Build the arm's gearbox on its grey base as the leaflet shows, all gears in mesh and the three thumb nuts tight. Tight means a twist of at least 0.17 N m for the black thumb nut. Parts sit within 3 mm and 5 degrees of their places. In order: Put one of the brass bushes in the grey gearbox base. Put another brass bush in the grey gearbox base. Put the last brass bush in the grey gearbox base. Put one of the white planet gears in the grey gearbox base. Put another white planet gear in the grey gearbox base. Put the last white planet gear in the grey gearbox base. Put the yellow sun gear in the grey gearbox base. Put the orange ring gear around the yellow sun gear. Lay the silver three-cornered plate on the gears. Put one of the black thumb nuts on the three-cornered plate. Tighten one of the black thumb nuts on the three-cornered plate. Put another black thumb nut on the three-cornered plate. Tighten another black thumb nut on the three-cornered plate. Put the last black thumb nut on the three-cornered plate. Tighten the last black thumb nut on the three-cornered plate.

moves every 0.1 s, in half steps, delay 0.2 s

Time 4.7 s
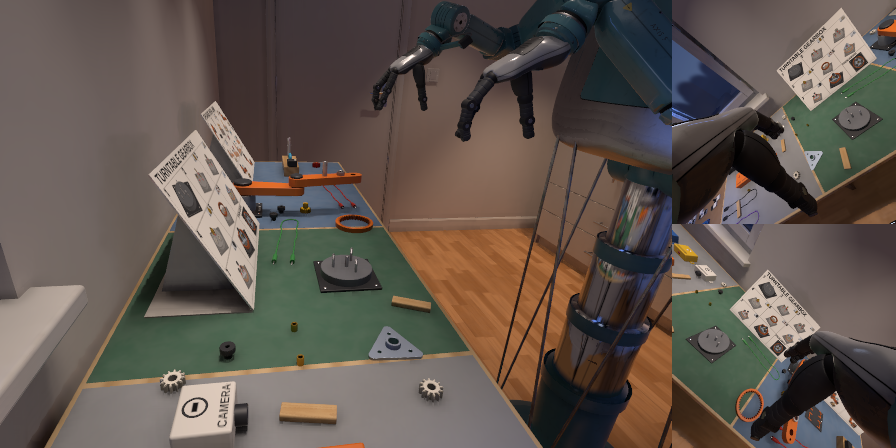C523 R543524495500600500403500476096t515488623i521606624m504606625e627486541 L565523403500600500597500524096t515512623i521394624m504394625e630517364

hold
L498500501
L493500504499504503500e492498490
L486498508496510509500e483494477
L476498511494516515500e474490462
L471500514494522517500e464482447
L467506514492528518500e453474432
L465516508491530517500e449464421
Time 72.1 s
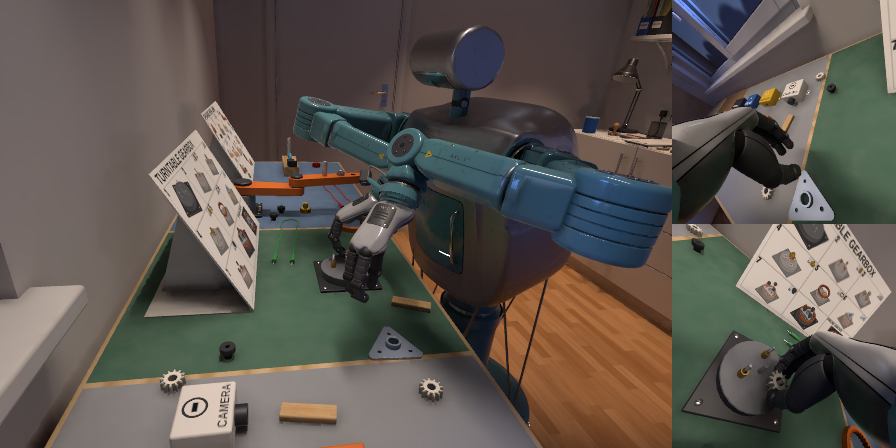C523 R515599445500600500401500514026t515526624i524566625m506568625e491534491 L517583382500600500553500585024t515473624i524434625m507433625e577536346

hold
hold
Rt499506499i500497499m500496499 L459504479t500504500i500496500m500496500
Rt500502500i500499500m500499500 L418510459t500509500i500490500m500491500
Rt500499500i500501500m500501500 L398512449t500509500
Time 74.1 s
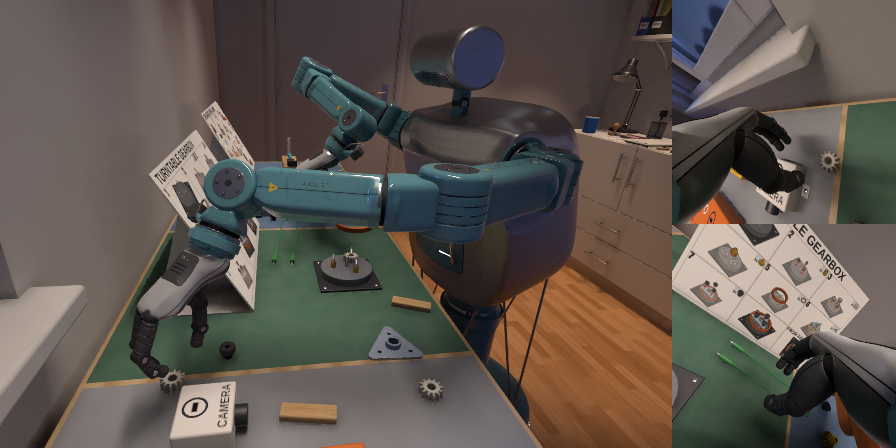C523 R488582476500600500400500504042t515518624i524575625m507575625e486513536 L454590350500600500553500585043t515482624i524424625m507424625e541542369

R426484585501492502500
R428486581501492502500
R451490557
R480496525
hold
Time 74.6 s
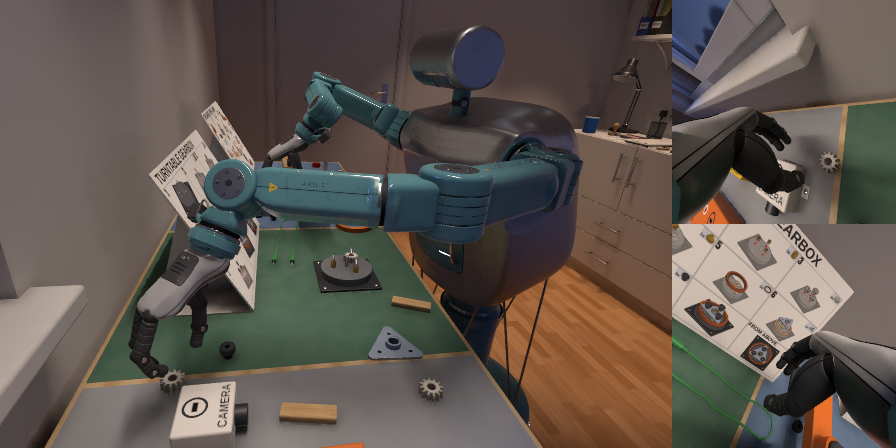C523 R469578497500600500400500497042t515518624i524575625m507575625e494522569 L454590350499600500553500585043t515482624i524424625m507424625e541542369

hold
hold
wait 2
R501500497
hold
R502500499
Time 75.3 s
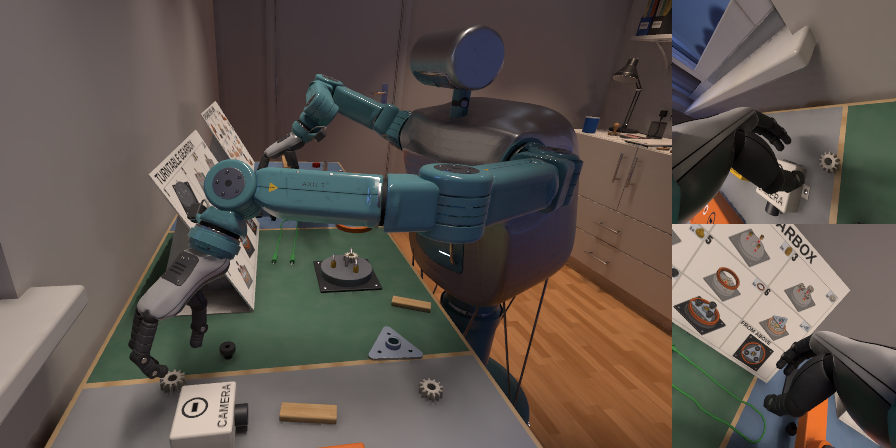C523 R468578498499600500400499497042t515518624i524575625m507575625e495524573 L454590350499600500553500585043t515482624i524424625m507424625e541542369

hold
hold
hold
L488526511500506500500
L479550523499510498500
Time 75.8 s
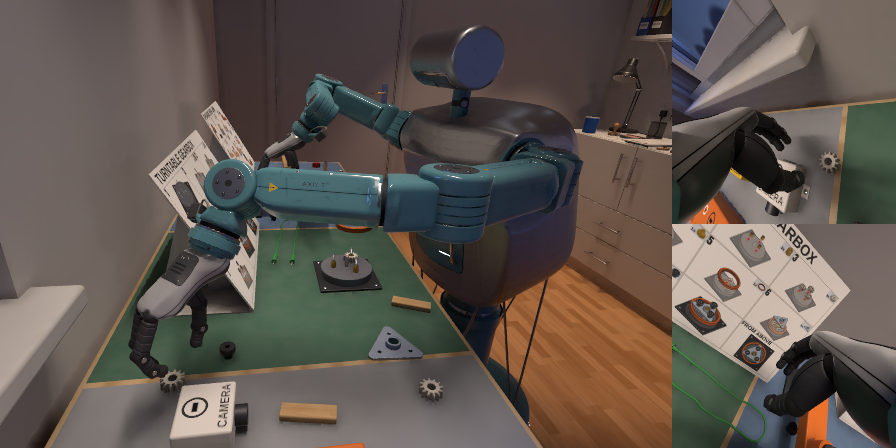C523 R468578498499600500400499497042t515518624i524575625m507575625e495524572 L454590350499600500553500585043t515482624i524424625m507424625e541542369

L474560528499510498500
L477550524500506500500
L481542520
L487536514
L493528508
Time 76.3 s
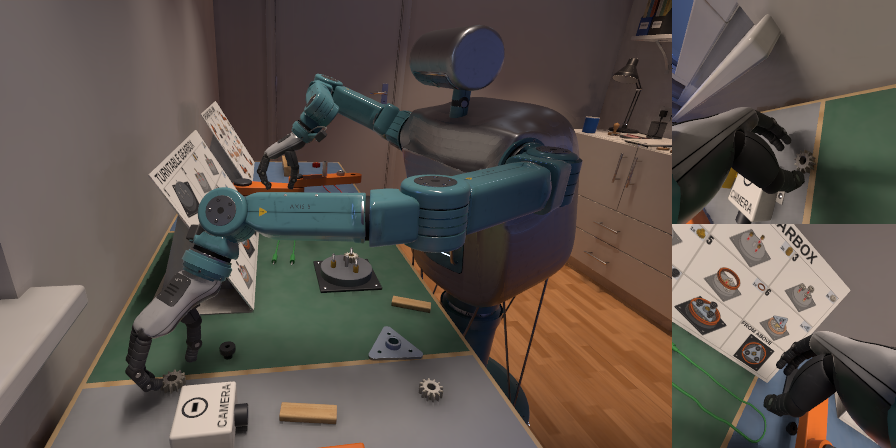C523 R468578498499600500400499497042t515518624i524575625m507575625e495524572 L448603355501600500559500581043t515482624i524424625m507424625e536549376

L499520503
L500510500
hold
hold
hold
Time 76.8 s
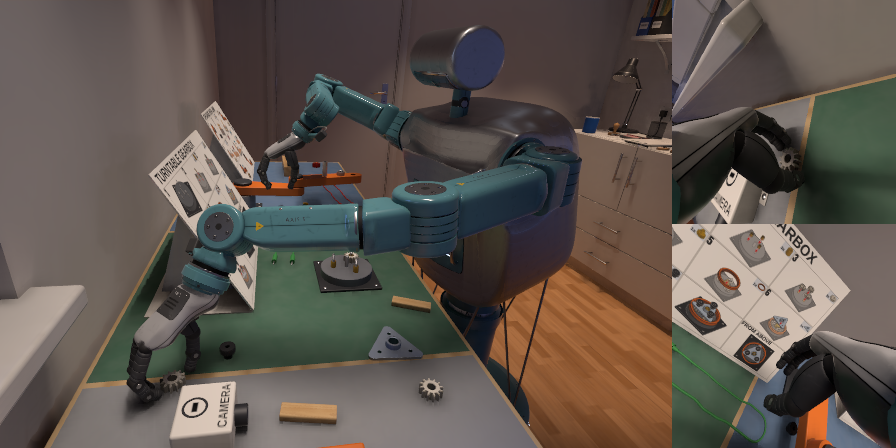C523 R468578498499600500400499497042t515518624i524575625m507575625e495524572 L448607356500600500558500581043t515482624i524424625m507424625e535551377

Lt500495500i500504500m500505500
hold
Lt500495500i500504500
Lt500496500i500504500m500505500
Lt500497500
Lt500497500i500504500m500505500
Lt500502500i500504500m500499500
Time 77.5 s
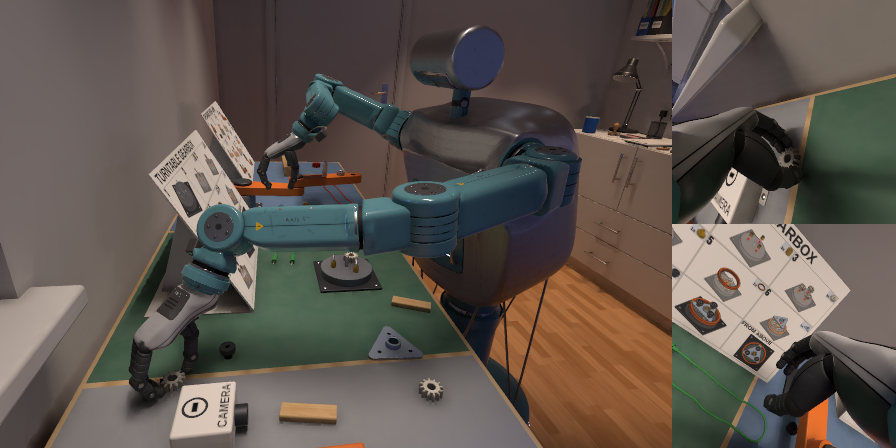C523 R468578498499600500400499497042t515518624i524575625m507575625e495524572 L448607356500600500559500581032t515477624i524429625m507430625e535551377

hold
Li500504501
hold
Li500505500
Li500507499
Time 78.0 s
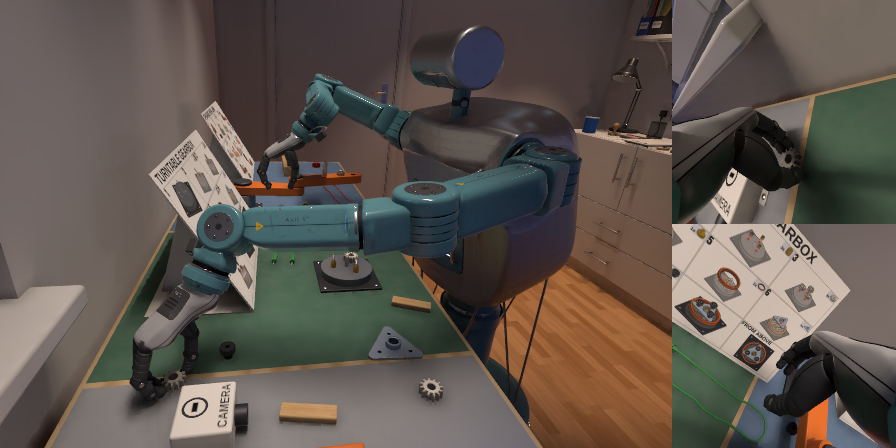C523 R468578498499600500400499497042t515518624i524575625m507575625e495524572 L448607356500600500559500581031t515478624i524435626m507430625e535551377

Lt500498500i500502499m500501500
Lt501493499i499502499m499503499
Lt501488498i499503499m499504499
Lt501488498i499506499m500504499
L501490497t501490498i499507498m500503499
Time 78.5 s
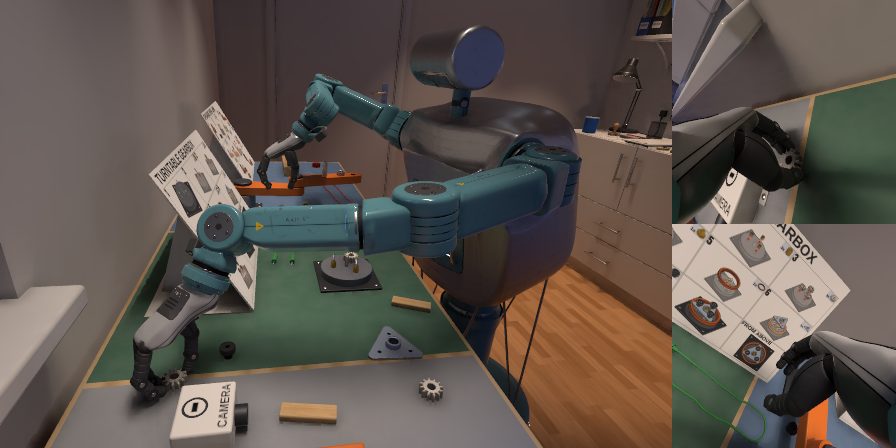C523 R468578498499600500400499497042t515518624i524575625m507575625e495524572 L448607356500600500559500581028t515478624i524437626m506432625e535551377

L505470493t501492499
L515450485t501494499e517466472
L527436474
L541436484t501493499i499506499m500502500
L557440507t501492499i499505499m500501500
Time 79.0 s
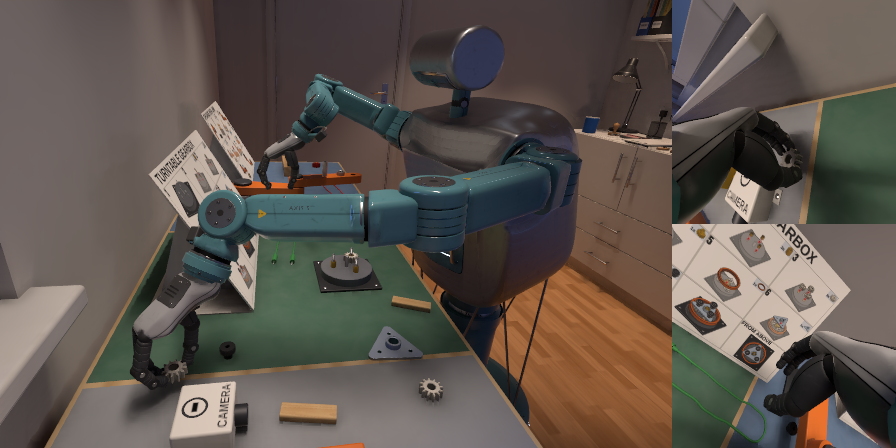C523 R468578498499600500400499497042t515518624i524575625m507575625e495524572 L450600354500600500559500581026t515477624i524437626m506433624e537548375

L568454540502498499500
L575470566502496499500t502491498i499506498m500502499
L577482581t502490498i499507498m500503499e537482468
L577484585501496497500t502489498e528480480
L578486587501496497500e518484488
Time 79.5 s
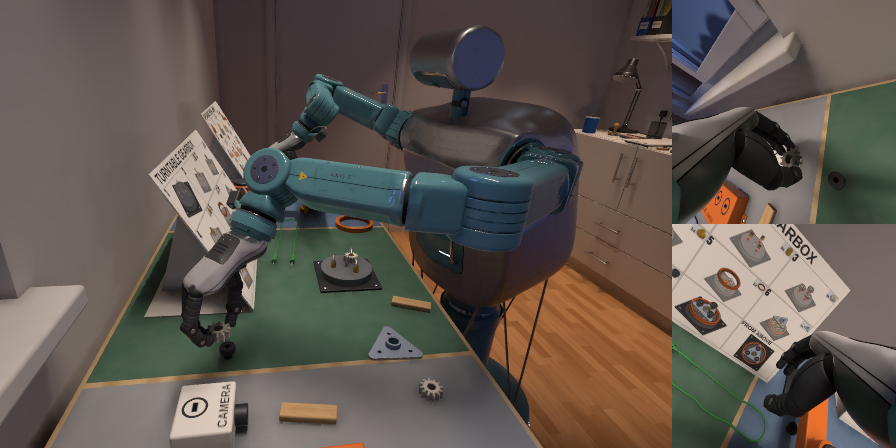C523 R468578498499600500400499497042t515518624i524575625m507575625e495524572 L466588362499600500557500582026t515476624i524437626m506433625e550540361

L576484588501496497500e510486494
L575486586501496497500e503490498
L575484586502496499500e497490504
L576486588502496499500e491476512
L576484588501496497500e485450522
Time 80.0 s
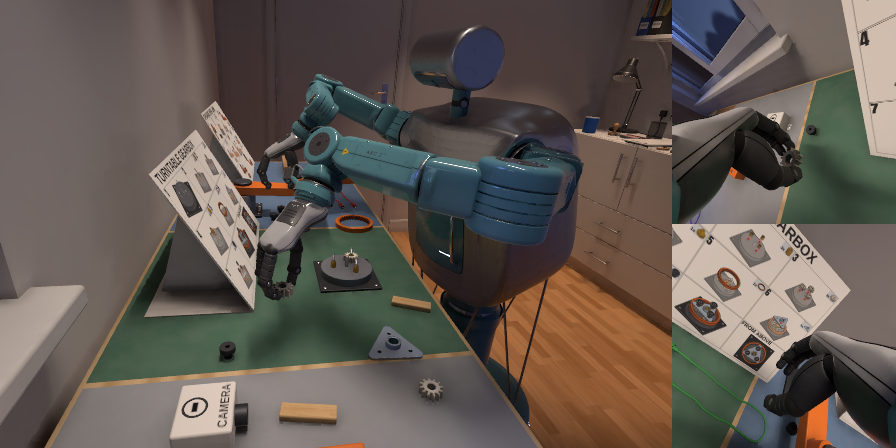C523 R468578498499600500400499497042t515518624i524575625m507575625e495524572 L486584385500600500555501584026t515476624i525437626m506433625e555536357

L576484588501496497500e482430533
L575486586501496497500e480420543
L560488567501496497500e484432541
L531494535e491462525
hold
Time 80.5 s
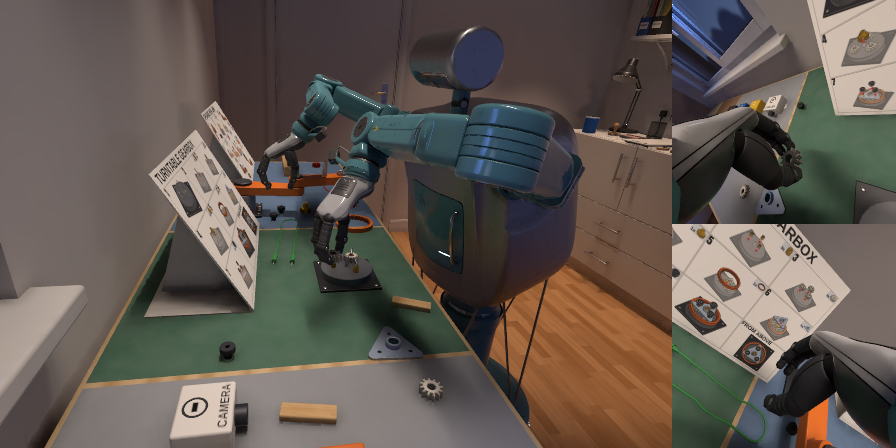C523 R468578498499600500400499497042t515518624i524575625m507575625e495524572 L505580407499600500552501585026t515476624i525437626m506433625e552523363

Lt502491498
Lt502493498i498506498m500501499
Lm500501500
Lt501493499
hold
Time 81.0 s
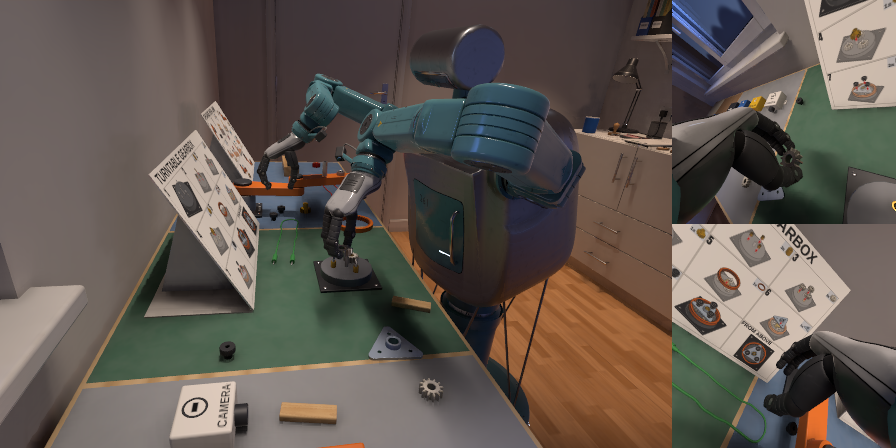C523 R468578498499600500400499497042t515518624i524575625m507575625e495524572 L508579409500600500551500586026t515477624i524437626m506433624e551518366

L499500503
hold
hold
hold
Lt501491498m500502499 B497503495
B488512482
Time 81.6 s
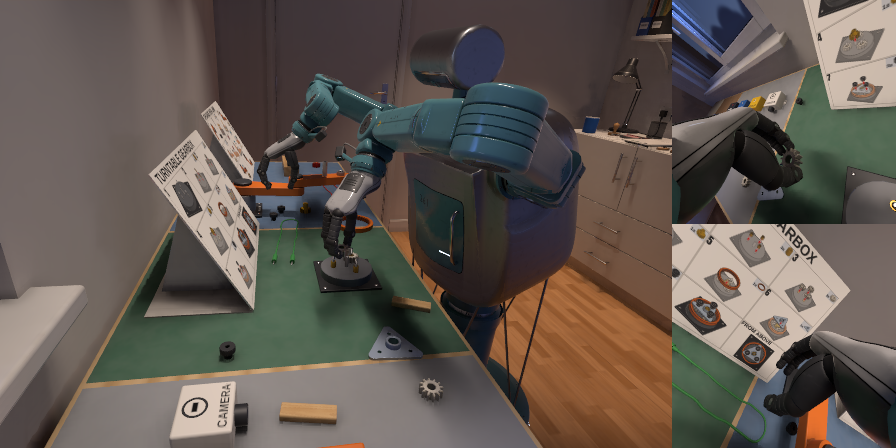C523 R468578498499600500400499497042t515518624i524575625m507575625e495524572 L507579410500600500551500586027t515477624i524437626m506433625e550518367

B478524465
R504496500500500500500 B470534451
B467537446
B468535449
B475527460
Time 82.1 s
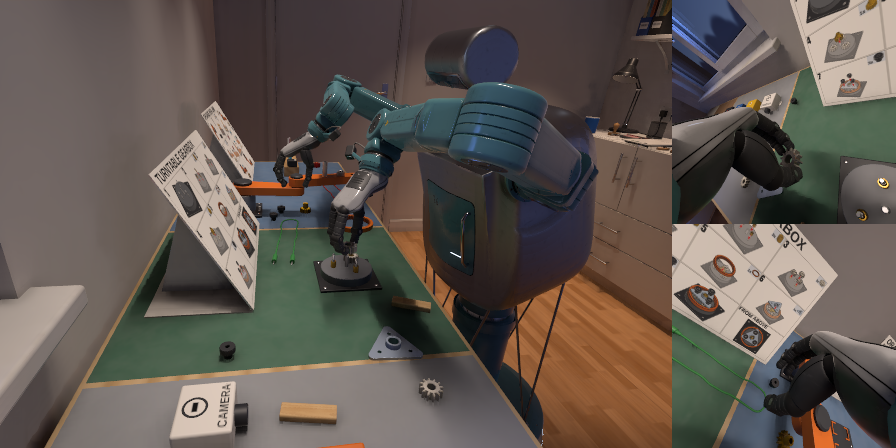C523 R481578506500600500400500507042t515518624i524575625m507575625e515524577 L512579414501600500559500581026t515476624i524437626m506433625e550518367

B486515477
hold
hold
hold
hold
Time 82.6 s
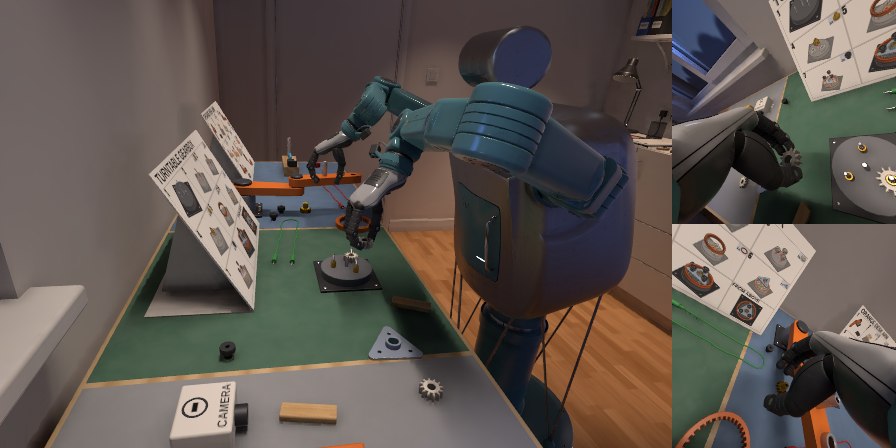C523 R499578513499600500402499519042t515518624i524575625m507575625e541524580 L518579419500600500568500573026t515476624i524437626m506433625e551518367

hold
hold
L499518528e487486530
L499534556e469488563
L498542570e459502575
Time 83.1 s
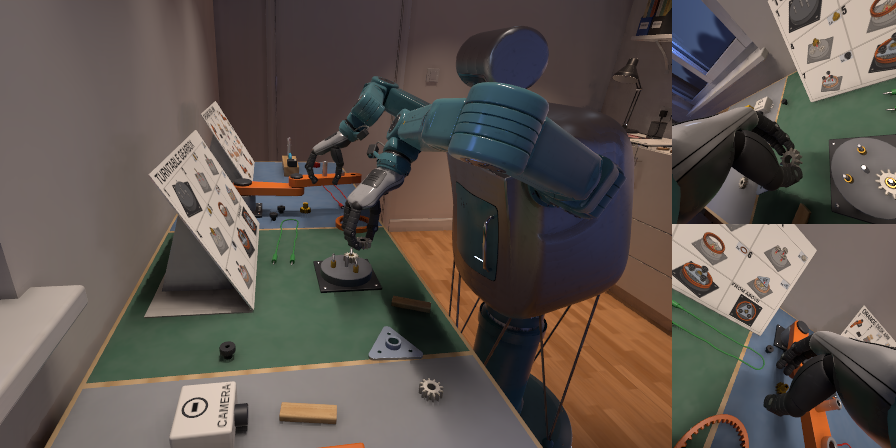C523 R498578514500600500402500519042t515518624i524575625m507575625e540524580 L518579419500600500568500573026t515476624i524437626m506433625e551518367

L497542564t501490498m500503499
L499526539t501489498i499507498
L500508516501500502500
hold
hold
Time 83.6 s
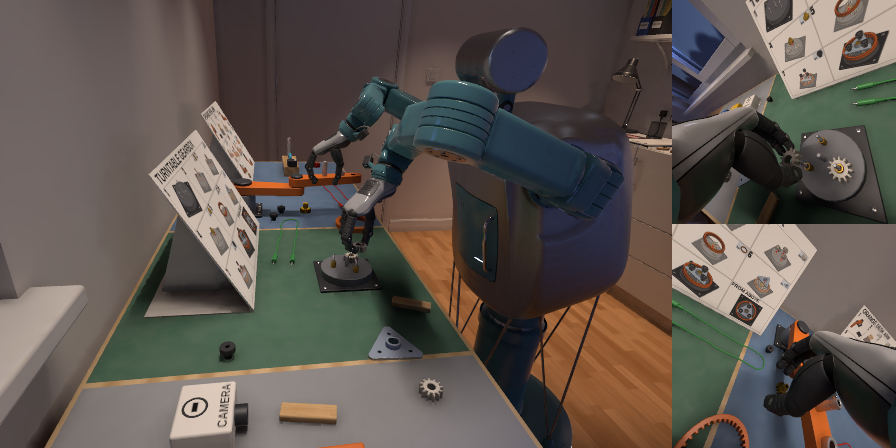C523 R498578514500600500402500519042t515518624i524575625m507575625e540524580 L517588433501600500568500573026t515476624i524437626m506433625e542519383

hold
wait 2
L499500498
L498500497
hold
hold
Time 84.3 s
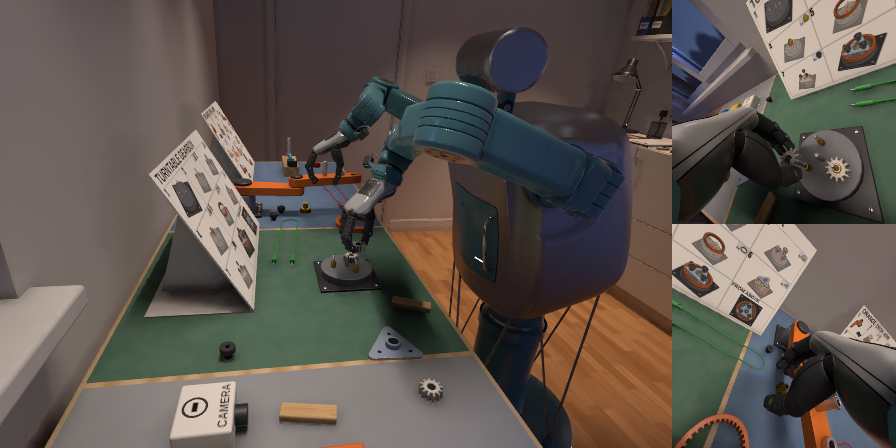C523 R498578514500600500402500519042t515518624i524575625m507575625e540524580 L517588433500600500568500573026t515476624i524437626m506433625e542519383

hold
L500520500
L498540501
L498546501
L498536501
L500526500
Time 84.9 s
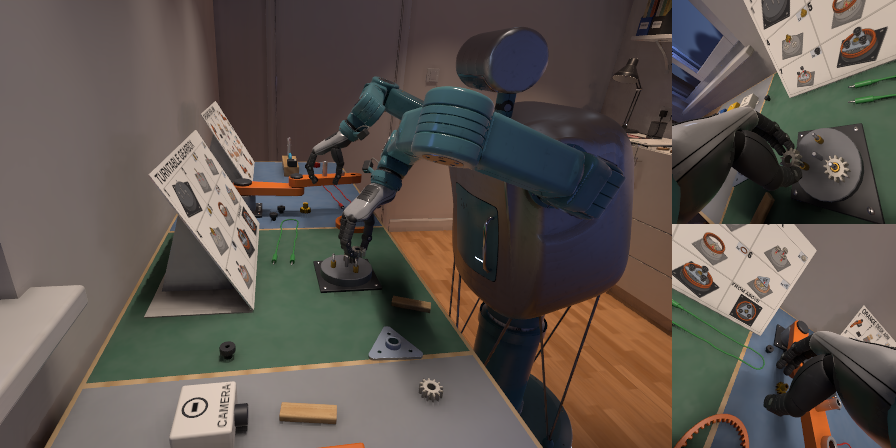C523 R498578514500600500402500519042t515518624i524575625m507575625e540524580 L517592433500600500568500573026t515476624i524437626m506433625e541521383

L500518500
L500510500
hold
Lt501493499i500505499m500502500
hold
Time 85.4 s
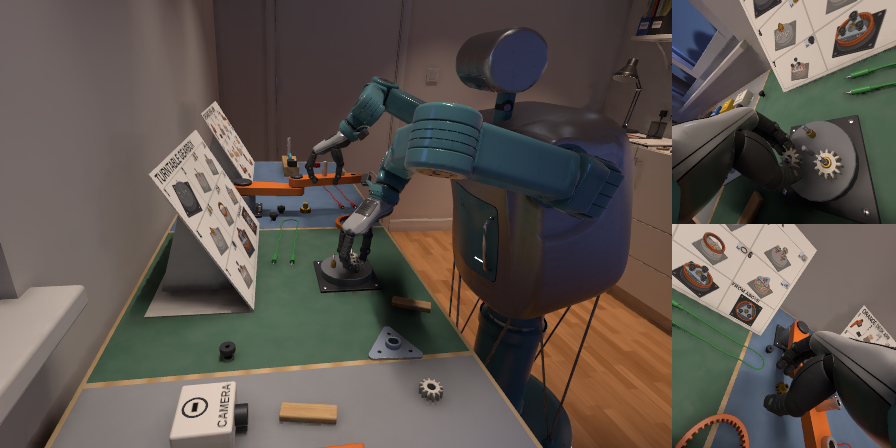C523 R498578513500600500402500519042t515518624i524575625m507575625e540524580 L516599433500600500568500573026t515476624i524437626m506433625e540525384

hold
L500510500
L500518500
L500514500
hold
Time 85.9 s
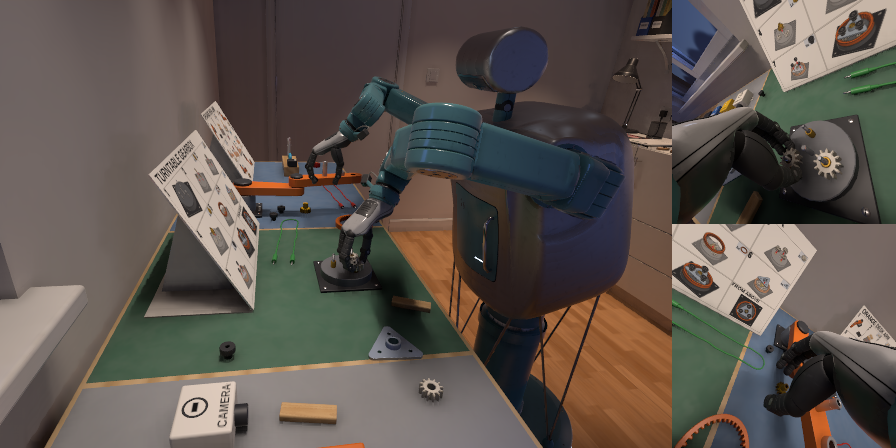C523 R498578514500600500402500519042t515518624i524575625m507575625e540524580 L517599433500600500568500573026t515476624i525437626m506433625e539526384

hold
Lt501496499i499503499m500501499
Lt499500500i500501500m500501500
Lt500501500i500499500m500499500
Lt500502500i500498500m500498500
Lt500502500i500497500m500497500
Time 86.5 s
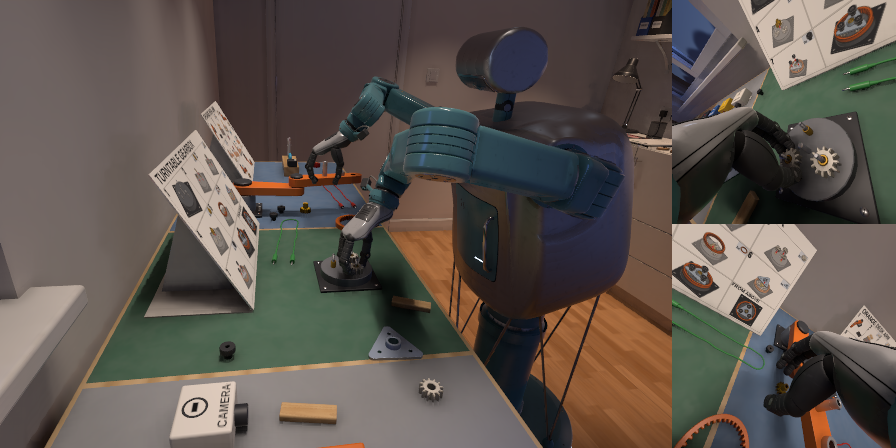C523 R498578514500600500402500519042t515518624i524575625m507575625e540524580 L517601433500600500568500573028t514477624i525436626m506433625e539527384

Lt500503500i500497500m500497500
Lt501506500i500489499m500493500
Lt501504500
Lt501501500
Li499498500
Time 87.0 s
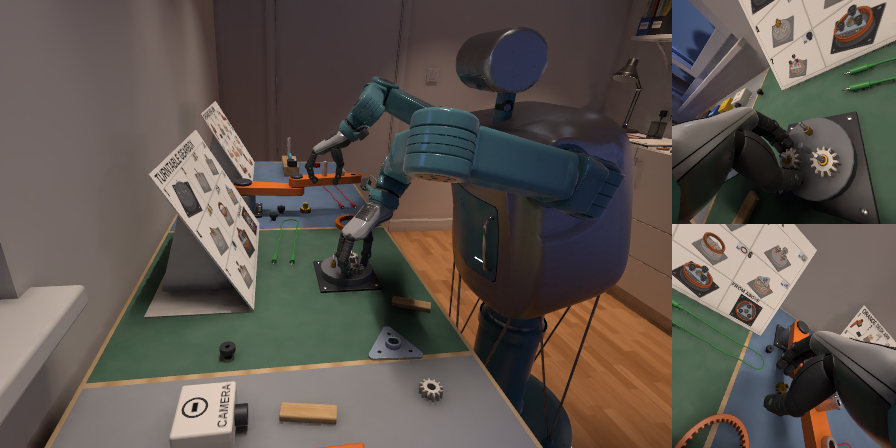C523 R498578514500600500402500519042t515518624i524575625m507575625e540524580 L517601433500600500568500573040t515482624i525428626m506427625e539527384

hold
hold
L500492500
L500478500e506478503
L501460497500502500500e512468493
L502440492500504500500
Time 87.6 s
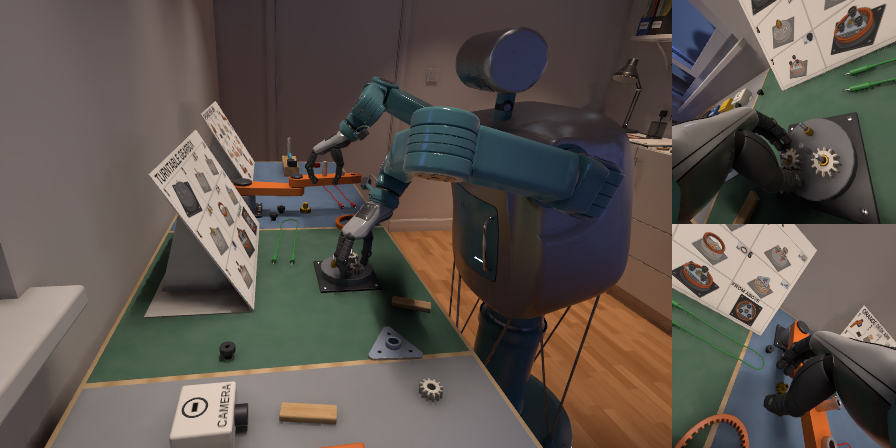C523 R498578514500600500402500519042t515518624i524575625m507575625e540524580 L517600433500600500568500573043t515482624i524424625m506424625e539527384

L509436470500512500500
L517446440500524500500
L520460416500532500500
L515472407499534498500
L502482405499536498500e598510384
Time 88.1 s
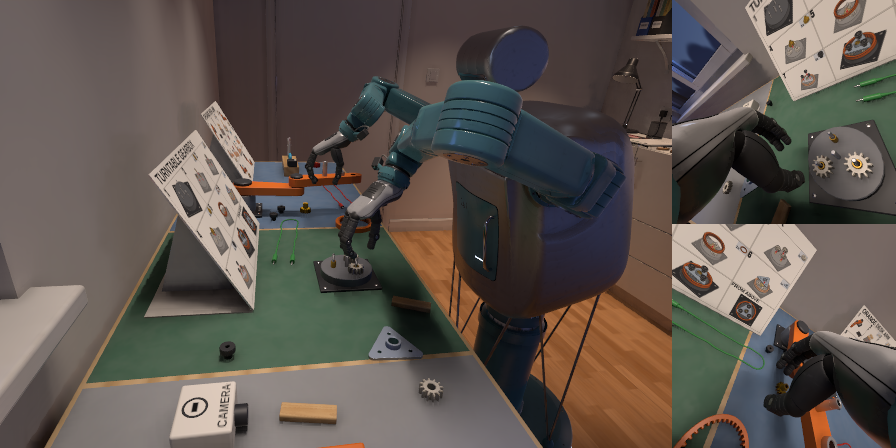C523 R498578514500600500402500519042t515518624i524575625m507575625e541524580 L519586424500600500577500564043t515482624i524424625m506424625e547518374

L489492403500536500500e605528393
L487498402500536500500e611540404
L497500403500536500500e617548419
L514498410498536501500
L537500415498536501500
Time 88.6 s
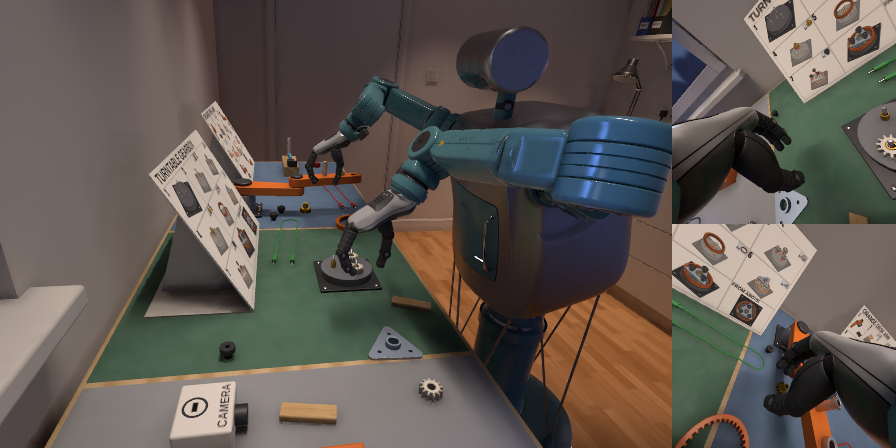C523 R498578513500600500402500519042t515518624i524575625m507575625e541524580 L519583399500600500593499536043t515482624i524424625m506424625e572523345

L554500420500536500500
L565502423500536500500
L562504422499536498500
L556510419499536498500
L544516411499536498500e599570518
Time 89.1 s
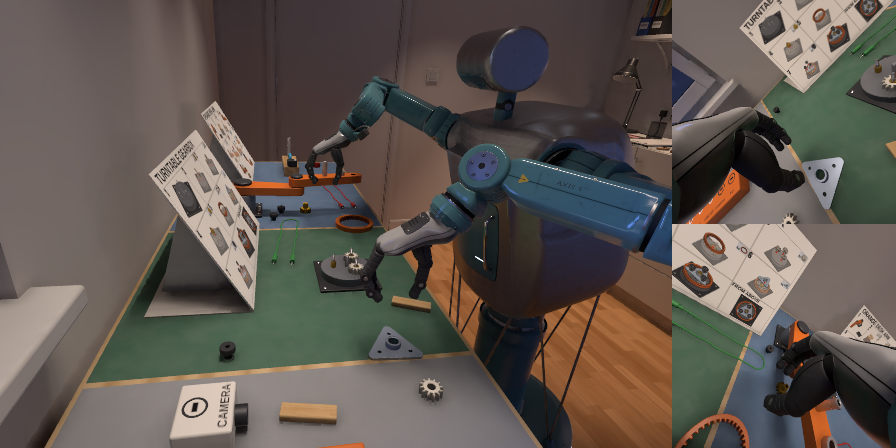C523 R498578513500600500402500519042t515518624i524575625m507575625e541524580 L531583377500600500600500504043t515482624i524424625m506424625e608540332

L535520407500538500500e573556521
L525518426498530501500
L513510461
hold
L500500500499500498500
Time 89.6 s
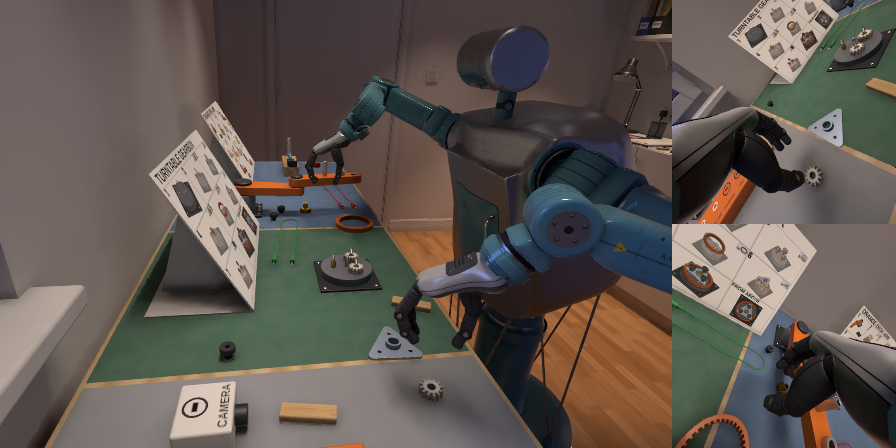C523 R498578513500600500402500519042t515518624i524575625m507575625e541524580 L540587357499600500597501475043t515482624i524424625m506424625e632556337

hold
L500500500
L500506500
L502532499
L503558498
L504566500
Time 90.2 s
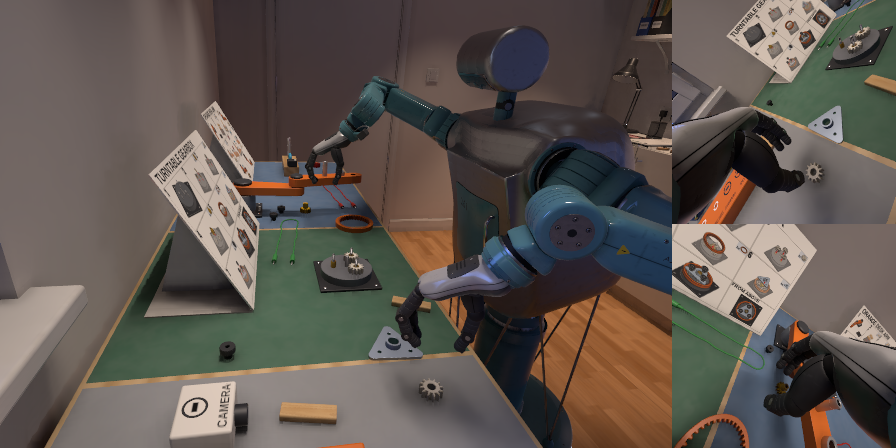C523 R498578514500600500402500519042t515518624i524575625m507575625e541524580 L540587357500600500597500475043t515482624i524424625m506424625e632556336

L504560500
L502550499e505510504
L500540500
L500530500
L500522500
